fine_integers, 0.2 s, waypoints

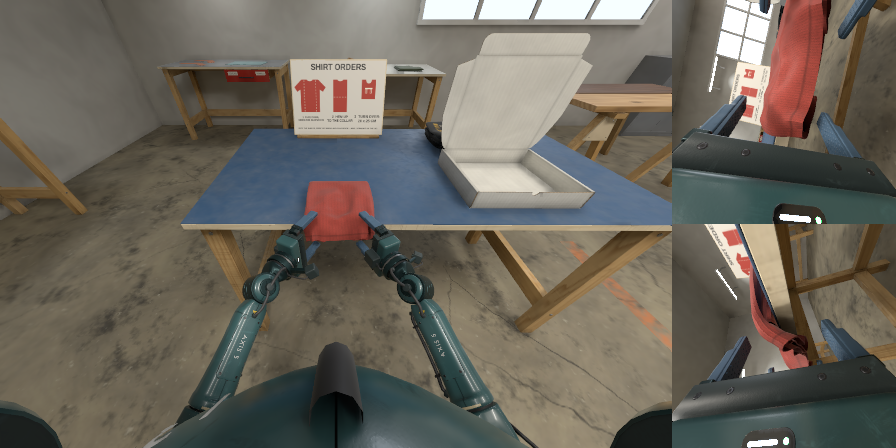R 561 -73 -6, 88 47 -3, -3 0 -100, 99. L 558 61 -3, 88 -47 -3, -5 -2 -100, 99. Base. Head 0 42. Camera 113 0 424, 74 0 -67, 0 -100 0
56111,-7305,-558,-14134,8699,-8231,9896,55804,6136,-302,-9893,15822,-15619,9939,0,0,0,6,7333

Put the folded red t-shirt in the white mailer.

56231,-7267,-582,-14140,8707,-8229,9896,55986,6097,-292,-9895,15826,-15612,9939,-4,7,0,7,7342
